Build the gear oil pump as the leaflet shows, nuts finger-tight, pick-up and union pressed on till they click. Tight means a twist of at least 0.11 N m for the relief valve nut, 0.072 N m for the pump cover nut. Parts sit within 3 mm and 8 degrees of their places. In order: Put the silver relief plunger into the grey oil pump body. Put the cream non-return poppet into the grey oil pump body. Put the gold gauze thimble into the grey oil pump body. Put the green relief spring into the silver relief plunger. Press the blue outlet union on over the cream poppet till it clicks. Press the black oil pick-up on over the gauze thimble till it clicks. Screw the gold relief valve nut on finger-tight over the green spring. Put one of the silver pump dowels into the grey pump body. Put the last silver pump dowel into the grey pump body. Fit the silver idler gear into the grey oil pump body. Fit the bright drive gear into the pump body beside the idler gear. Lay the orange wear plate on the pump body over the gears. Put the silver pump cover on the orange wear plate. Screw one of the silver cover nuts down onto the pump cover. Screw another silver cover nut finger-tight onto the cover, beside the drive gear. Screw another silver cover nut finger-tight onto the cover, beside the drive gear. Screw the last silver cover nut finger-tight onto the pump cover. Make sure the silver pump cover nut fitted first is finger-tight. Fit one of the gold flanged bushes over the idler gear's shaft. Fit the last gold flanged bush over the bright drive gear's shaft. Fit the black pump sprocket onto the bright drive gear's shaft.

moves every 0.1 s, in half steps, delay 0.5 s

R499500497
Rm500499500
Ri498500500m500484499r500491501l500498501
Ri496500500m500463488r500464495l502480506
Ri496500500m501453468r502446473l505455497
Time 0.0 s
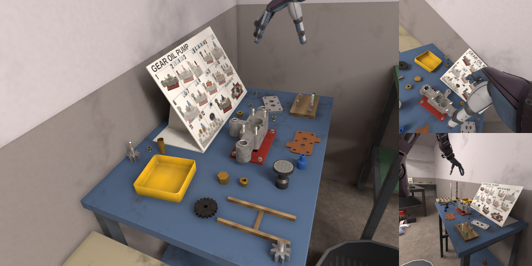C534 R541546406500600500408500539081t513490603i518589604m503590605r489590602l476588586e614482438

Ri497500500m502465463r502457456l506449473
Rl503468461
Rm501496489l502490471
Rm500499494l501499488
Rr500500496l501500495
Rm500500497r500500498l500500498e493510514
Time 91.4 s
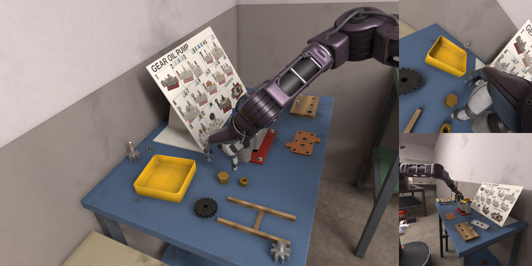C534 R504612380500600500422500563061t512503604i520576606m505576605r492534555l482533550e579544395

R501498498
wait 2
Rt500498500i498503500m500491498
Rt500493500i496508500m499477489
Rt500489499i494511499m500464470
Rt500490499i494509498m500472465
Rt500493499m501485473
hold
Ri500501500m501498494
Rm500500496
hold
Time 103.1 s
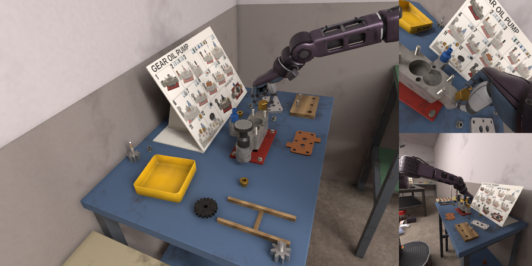C534 R539604436500600499410501543015t513521604i513558605m505538552r491536547l482535543e623544410

R456498480m500500503l500499502
R462498439i500499500r500500502l500499502
R487496429i500501500m500500502l500499502
R520496463t508506500m500500502r500500502
R544500513l500500501
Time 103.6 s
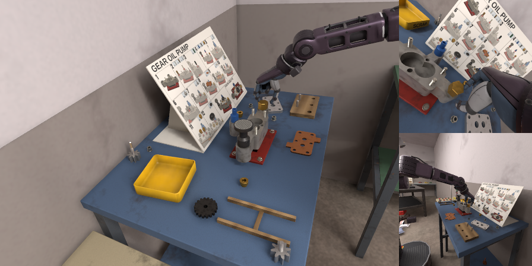C534 R543604443500600499410500543015t513520604i513560605m505536558r491535550l482534546e625544410

R538502554t501501500r500500501l500500501
R515502568i500497500m500501501
R481502533t499500501i500493500r500499501
R454498479
R462498439t499500500i500499500l501500501
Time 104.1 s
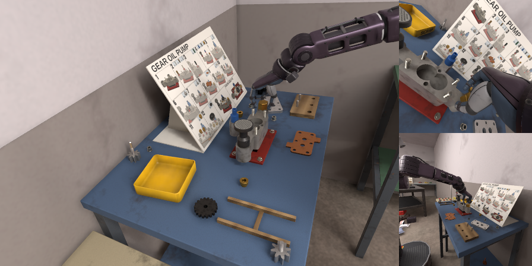C534 R540604434500600499410500543016t513519604i513560605m505536561r492536553l482532549e623544410

R488496427r500499501
R520496463t508507500
R543498514
R537500556t501501500
R515502568
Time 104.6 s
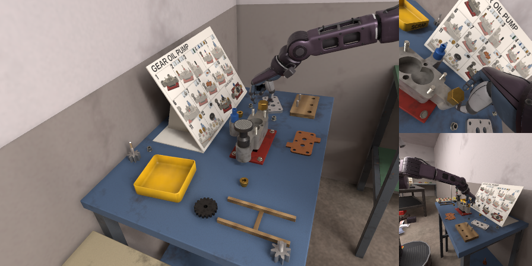C534 R538605441500600499410501543020t507515605i513559606m505537562r492535554l482532549e621545410

R482502531
R456498480
R462496439
R488496427
R521496461t508507500
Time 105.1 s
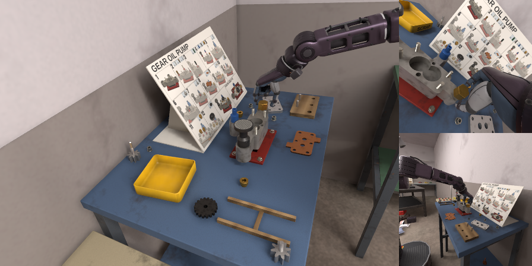C534 R543604440500600499410500543017t513520605i513563606m505537562r492534555l482532550e626545410

R543500514
R537500556t501501500
R515502568t499500500
R482502531
R456498480
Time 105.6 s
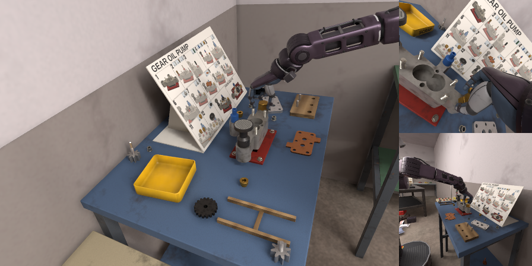C534 R538604433500600499410500543018t512517605i513559605m505537562r492534555l482532550e622545410

R462496439
R487496429t502501500
R520496463t509506500
R544500513
R538502554t501501500
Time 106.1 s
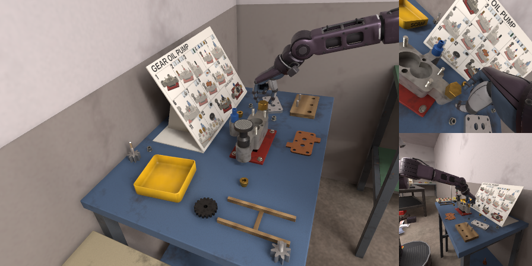C534 R540605443500600499410500543016t513520604i513559605m505537562r492534555l482532550e623546410

R515502568
R480502530t499500500i499493499
R454498479i500498500
R462496439
R489496430
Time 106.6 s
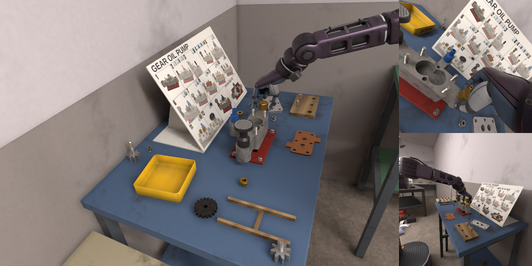C534 R541604436499600499409500542019t514519604i513565606m505537562r492534555l482532550e626546410

R522496464t508507500
R543500512
R533500544t501501500
R511500553
R500502536t499500500i499493499
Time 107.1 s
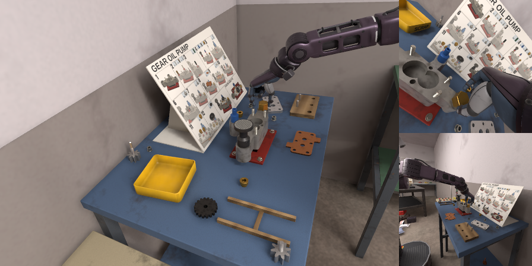C534 R537605437500600499410501543022t508514605i513559606m505537562r492534555l482532550e621546410

hold
Ri500499500
hold
Ri500501500
R488498492e493510500
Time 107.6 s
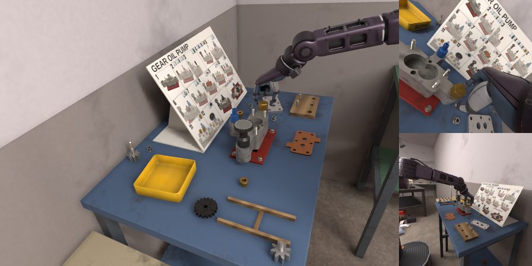C534 R542605442500600499410500543017t513519605i513560606m505537562r492534555l482532550e625546410

R466498482503498499500
R461496462
R476496438
R503498445t507507500
R537498488t506508500
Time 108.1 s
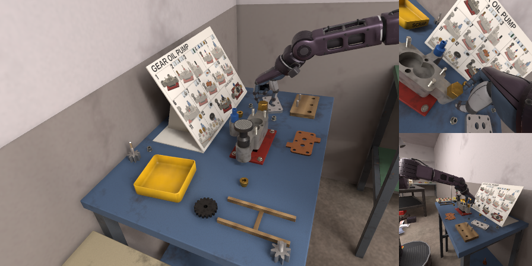C534 R541605442500600499410500543016t513520604i513559605m505537562r492534555l482532550e624547410

R545500537t502502500
R528500566t499500500
R496502553t499499500i499495499
R463500505i500495499
R455498456i500498500
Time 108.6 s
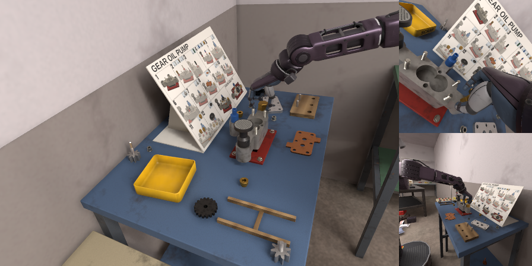C534 R538605433500600501409500542017t512519605i513560605m505537562r492534555l482532550e623548410

R474498430
R503496442t507505500e521492502
R535498487t506508499e540494500
R545500537t502503500e533498500
R528500566t500501500e502502501
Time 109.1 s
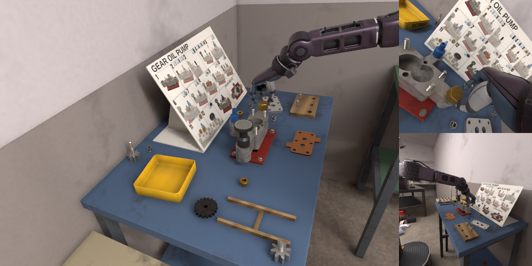C534 R539605441500600500409500542018t509517605i513559605m505537562r492534555l482532550e622548410

R497500555t499499500i499496499
R463500505i500496499
R455498456i500499500
R474498427
R504496440t507505500
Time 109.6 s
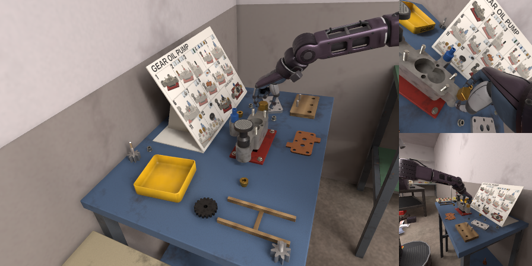C534 R542605438500600500409500542018t513520604i513564606m505537562r492534555l482532550e626547410

R535498490t507508500
R544500539t502503500
R528500566t500501500
R498502554t499499500
R463500505i500495499
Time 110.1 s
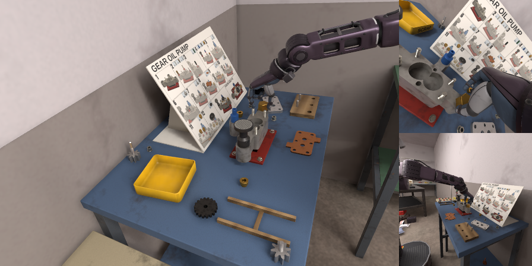C534 R537605434500600500409500542020t510515605i513559605m505537562r492534555l482532550e621547410

R455498456i500499500e470490502
R474496427
R504496440
R532496481t514507501
R543500536t504503500
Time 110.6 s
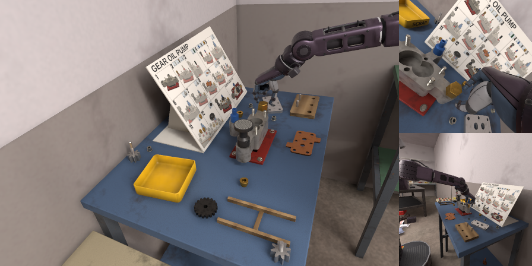C534 R541605443500600500409500542016t513520604i513560606m505537562r492534555l482532550e624548410

R527500568t501501500
R497502558t499500500
R466502508i499496499
R458498462
R481496442
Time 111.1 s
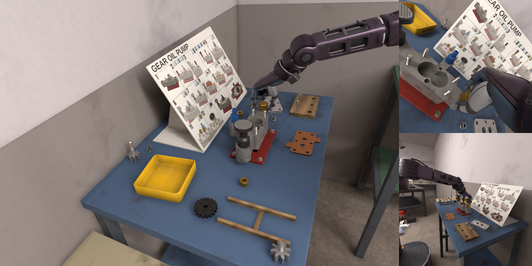C534 R541605434500600500409500542017t513519605i513560606m505537562r492534555l482532550e625547410

R498496446
Rt512506500i500501500
R501498488t504503500
Rt501501500
Rt499500500
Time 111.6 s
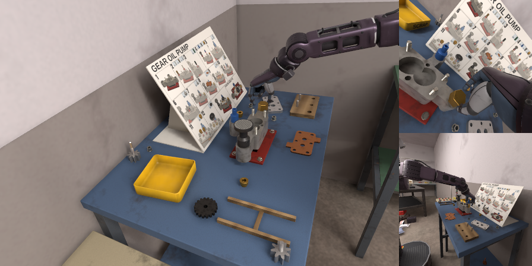C534 R538605440501600500409501542020t504515604i513559605m505537562r492534555l482532550e621547410

hold
hold
R506500506500470500500t500494500i500505500
R512500515498440499500
R513500523500424500500t500495500
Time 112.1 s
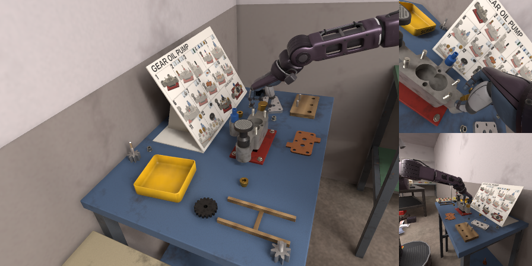C534 R538605434500600500409500542016t514520604i513560605m505537562r492534555l482532550e623547410

R509498518500420500500
R503498509501420503500
R500498500501426503500
R499498497501452503500
R501498496500478500500
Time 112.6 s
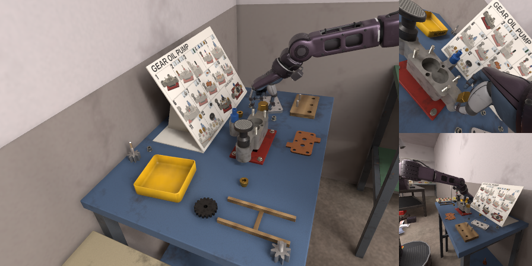C534 R539605436501600499402501518023t513515604i513564605m505537562r492534555l482532550e623548410

hold
hold
hold
Rt500505500i500495500
hold
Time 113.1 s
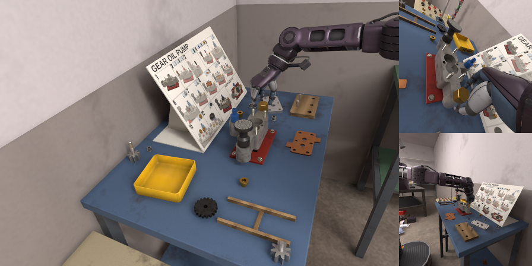C534 R540605438499600500407499463024t513514604i513565605m505537562r492534555l482532550e612553409

Rt500505500i500495500
Rt500504500i500495500
Rt500504500i500495500
Rt500504500i500495500
Rt500502500i499500500
Rt500509498i501490497m500500499l500500499
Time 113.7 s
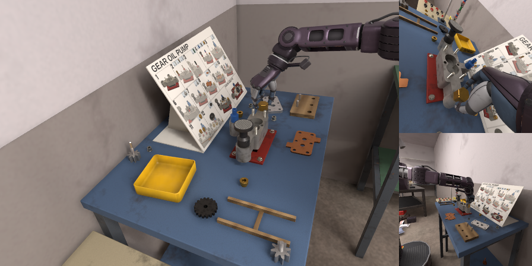C534 R540605438500600500407500462018t513518604i513561605m505537562r492534555l482532550e612553408

Rt501520494i503479493m500500497r500500498l500500498
Rt503527489i505472488
Rm500500497r500500498l501500498
Rt503527489i505473488m500500497r500500498l501500498
Rr500500498
R501498496503506499500m500500497r500500498l500500498e508490503
R501498496503516499500
R501498496500522500500m500500498r500500498l500500498
R501498498500524500500m500500498r500500498
R501498498500524500500
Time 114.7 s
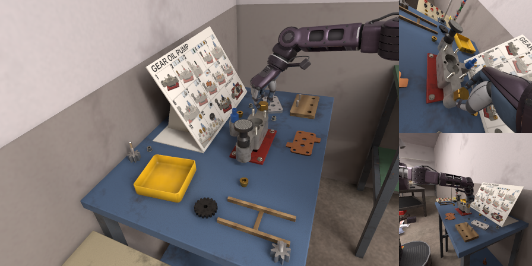C534 R540605438500600500407500462011t513523604i513556605m505537558r492534553l483532548e612553408

R501498498500526500500
R500498500500526500500t507527490m500501499r500501499l500501499
R500498500502526501500
R500498500502522501500
R500498500500516500500t510528489i503474489r500501499l500501499
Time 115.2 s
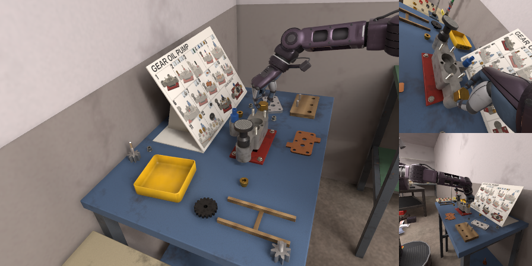C534 R540605438500600500403500475011t511523604i513556605m505537555r492534550l482533545e615551409

R501498498500494500500
hold
Rt512528489r499501499l500501499
hold
hold
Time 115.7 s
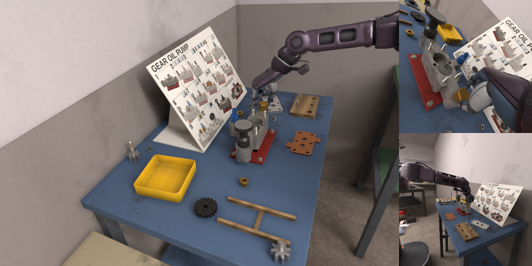C534 R540605438500600500400500495011t508522604i514555605m505538553r492534548l482533544e620550410

R501500496500504500500
R501500496500508500500t512528489
R501498496500510500500
R499498497500508500500
Rt514528488i502474489
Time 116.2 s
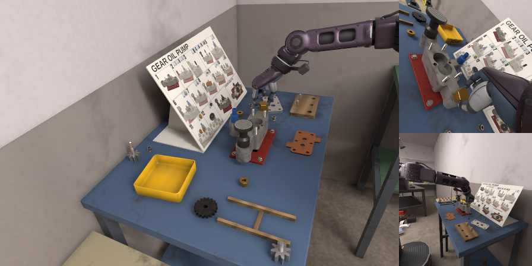C534 R540605438500600500400500492012t509522604i516555605m505538553r491536547l482535542e620550410

hold
hold
Rt513529488i504475490
R501498498
Rt507515496i501487496
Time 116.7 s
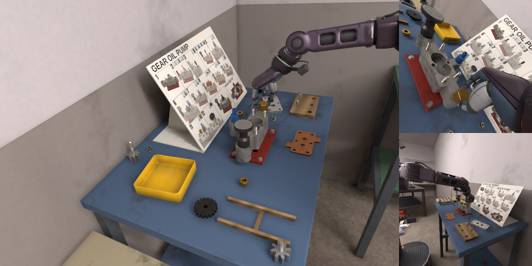C534 R540605438500600500400500497012t509522604i516555605m505538553r491536547l482535542e620550410

Rt499500500i499500500
Rt499498500i498502500
Rt501496500i500504500
R501500498t502492500i500508500m500499502r500500501l500500501
R501500498500502500500t502493500i500509500m500499505r501497503l501498504
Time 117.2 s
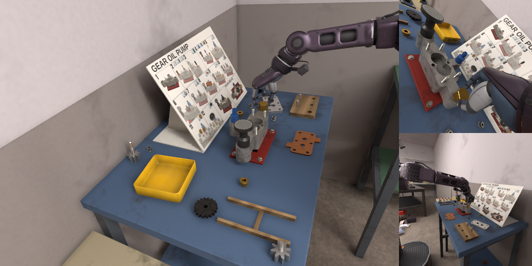C534 R540605438500600500400500497012t511522604i514555605m505538553r491536547l482535542e620550410

Rt502496500i500505500m500498506r500498505l500499503
Ri500501500m500499506r500499503l501499505
Rt501501500m500500504r500500502l500499503
Rm500501503r500500502l501499503
hold
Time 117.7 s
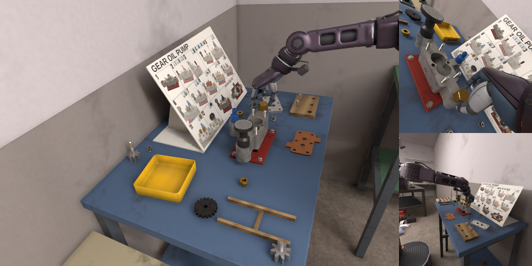C534 R540605438500600500400500498022t511515604i513562605m505537554r491536547l481535543e620550410

Rr500500502
R501488496r500500502l500500501
R501472496
R506462502r500500502
R516462508500506500500
R539472524500516500500
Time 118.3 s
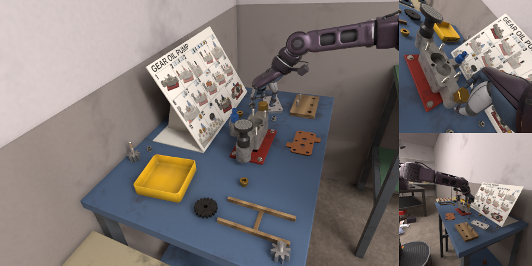C534 R540605438500600500400500499024t512514604i513565605m505537562r492534553l482533549e621550410

R568484543500526500500
R592494561500536500500
R604498571500542500500
R604506581501544498500
R599520590501544498500
